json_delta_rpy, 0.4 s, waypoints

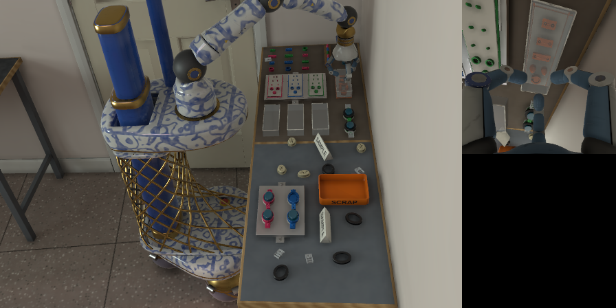R 582 255 823, -1 -1 -100, 95 -31 0, 39, tips 0 -28 133, 24 14 133, -24 14 133. Base. Camera 453 -1505 2035, -14 73 -67, 99 10 -11

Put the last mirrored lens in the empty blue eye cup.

{"arm": {"position": {"x": 16.0, "y": 58.2, "z": -12.0}, "rotation": {"roll": 0.0, "pitch": 0.0, "yaw": 2.7}, "grip": 0.28, "thumb": {"thumb_x": 0.0, "thumb_y": -0.2, "thumb_z": 0.1}, "index": {"index_x": -0.1, "index_y": -0.4, "index_z": 0.1}, "middle": {"middle_x": -0.4, "middle_y": 0.0, "middle_z": -0.1}}, "base": {"forward": 0.0, "left": 0.5, "turn_left": 0.0}}
